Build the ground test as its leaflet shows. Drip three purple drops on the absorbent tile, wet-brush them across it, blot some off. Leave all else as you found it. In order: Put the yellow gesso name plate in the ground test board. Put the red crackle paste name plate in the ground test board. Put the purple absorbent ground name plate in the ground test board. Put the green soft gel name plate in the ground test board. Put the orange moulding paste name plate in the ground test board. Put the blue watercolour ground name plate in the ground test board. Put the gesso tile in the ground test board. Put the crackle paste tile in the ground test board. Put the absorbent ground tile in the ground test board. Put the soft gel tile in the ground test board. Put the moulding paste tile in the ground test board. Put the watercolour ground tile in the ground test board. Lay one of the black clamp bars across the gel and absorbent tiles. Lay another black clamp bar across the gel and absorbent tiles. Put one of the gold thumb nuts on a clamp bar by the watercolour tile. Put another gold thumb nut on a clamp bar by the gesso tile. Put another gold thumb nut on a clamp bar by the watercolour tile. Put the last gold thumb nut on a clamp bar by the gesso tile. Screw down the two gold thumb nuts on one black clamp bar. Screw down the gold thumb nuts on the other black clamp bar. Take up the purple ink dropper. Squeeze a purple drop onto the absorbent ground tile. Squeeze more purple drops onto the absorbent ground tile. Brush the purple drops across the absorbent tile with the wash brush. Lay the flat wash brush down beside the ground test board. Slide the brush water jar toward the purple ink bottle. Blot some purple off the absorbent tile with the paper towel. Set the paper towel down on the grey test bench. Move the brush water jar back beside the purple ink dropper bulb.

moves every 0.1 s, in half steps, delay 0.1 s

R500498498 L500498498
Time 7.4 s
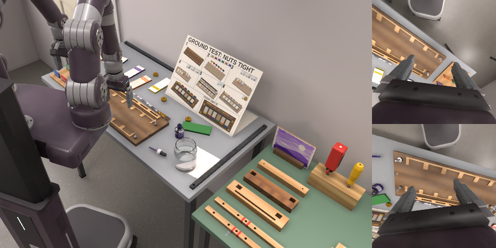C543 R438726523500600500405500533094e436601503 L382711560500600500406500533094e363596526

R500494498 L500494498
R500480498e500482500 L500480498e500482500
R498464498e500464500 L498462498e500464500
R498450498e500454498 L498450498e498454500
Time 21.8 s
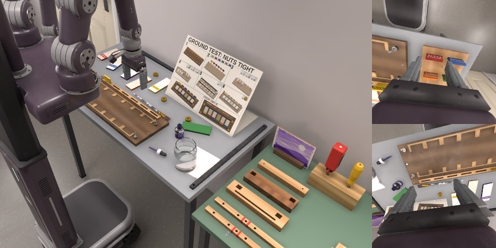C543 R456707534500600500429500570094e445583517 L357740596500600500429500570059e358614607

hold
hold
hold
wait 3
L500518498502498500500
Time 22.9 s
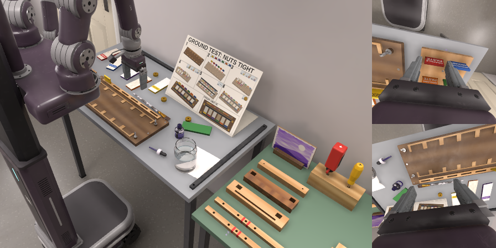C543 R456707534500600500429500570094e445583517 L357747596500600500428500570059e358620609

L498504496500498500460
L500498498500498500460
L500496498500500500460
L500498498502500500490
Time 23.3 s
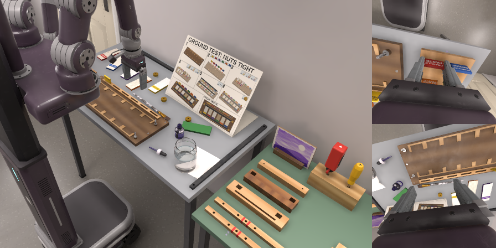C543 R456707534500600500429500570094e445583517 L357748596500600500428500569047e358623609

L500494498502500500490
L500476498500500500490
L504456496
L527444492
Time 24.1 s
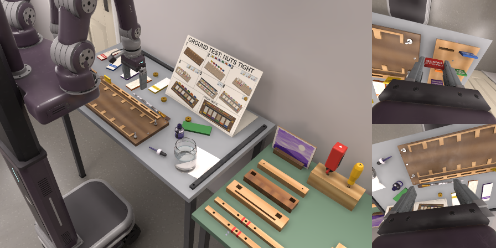C543 R456707534500600500429500570094e445583517 L371736593499600501428499569047e371610603

L623496470
L621494468
L621494470
L621496470
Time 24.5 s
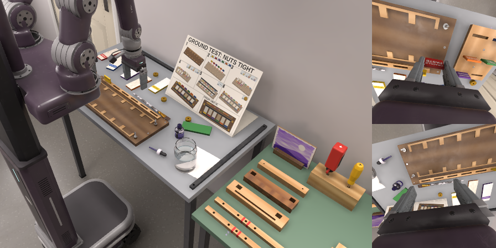C543 R456707534500600500429500570094e445583517 L400735586500600501428499570047e400608585

L619498472
L602506477
L580514483e535522465
Re500500500 L545524490e522532480
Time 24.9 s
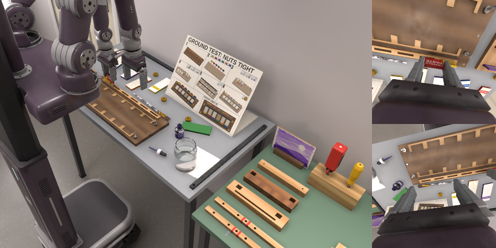C543 R456707534500600500429500570094e445583517 L421735582500600500428500570047e410609577

L517528493
L502520498
hold
L500498500502500500500
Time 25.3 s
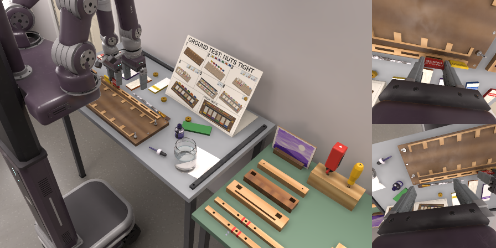C543 R456708534500600500429500570094e445583517 L425740581500600500428500570047e413614574

hold
hold
hold
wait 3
L498500500
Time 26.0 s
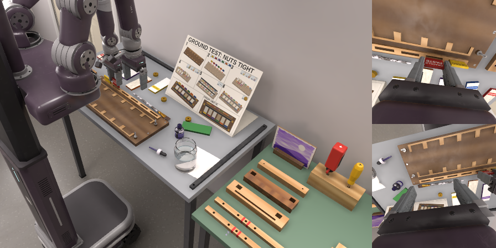C543 R456707534500600500429500570094e445583517 L425740581500600500428500570047e413614574

hold
L498498500
hold
hold
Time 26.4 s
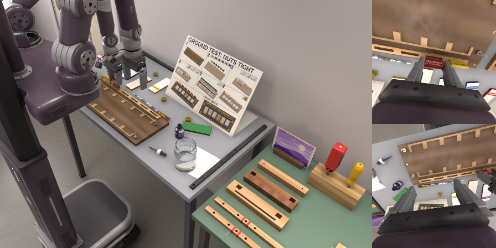C543 R456707534500600500429500570094e445583517 L425740581500600501429500570047e413615574

hold
L496504498498500500500
L494508497
L496510498
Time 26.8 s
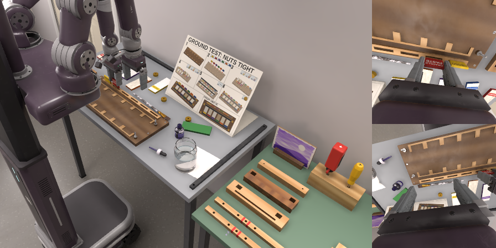C543 R456707534500600500429500570094e445583517 L424741581500600500428500570047e413615574

L498510498
L498508498
L498508498
L498498498
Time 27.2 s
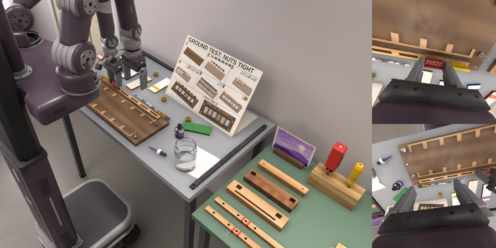C543 R456707534500600500429500570094e445583517 L424743581501600500428500570047e414617575

hold
hold
hold
hold
hold
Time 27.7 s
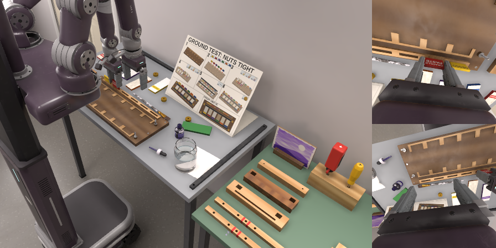C543 R456707534500600500429500570094e445583517 L424743581500600500428500570047e413617575

hold
L498500498
L498502498
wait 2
L498502496
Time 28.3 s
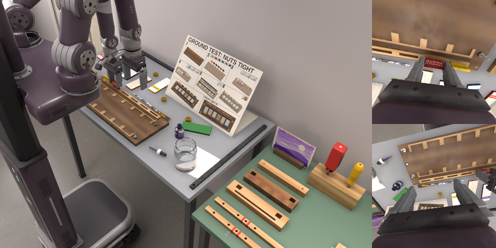C543 R456707534500600500429500570094e445583517 L424743581501600500428500570047e413617575

hold
hold
hold
L496500498
hold
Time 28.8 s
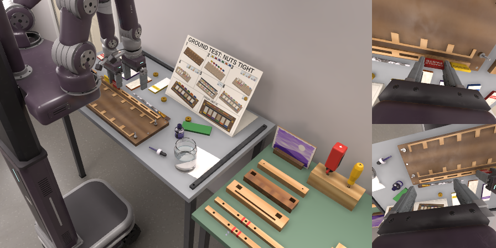C543 R456708534500600500429500570094e445583517 L425743581501600500428500570047e414617575

L496500498
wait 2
L496500498
L496504498
L496508498
L496508498
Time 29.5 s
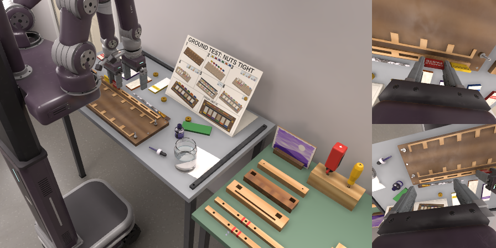C543 R456707534500600500429500570094e445583517 L425744581501600500428500570047e414618575

L496508498
hold
L498498498500500500500
hold
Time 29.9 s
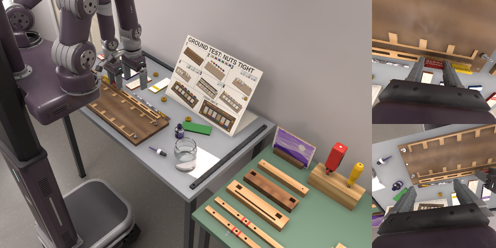C543 R456707534500600500429500570094e445583517 L425745581501600500428500570047e414619575

hold
hold
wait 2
L498498498500502502510
L498498498498502502509
